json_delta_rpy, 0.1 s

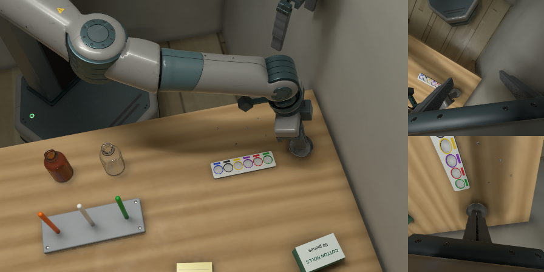R 850 14 31, 31 16 -94, -45 89 0, 2. L 706 157 210, 0 0 -100, 0 100 0, 128. Camera 948 -514 1013, -26 37 -89, 80 60 1

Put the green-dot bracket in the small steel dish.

{"right": {"position": {"x": -0.1, "y": 0.2, "z": -2.6}, "grip": 0.03}}
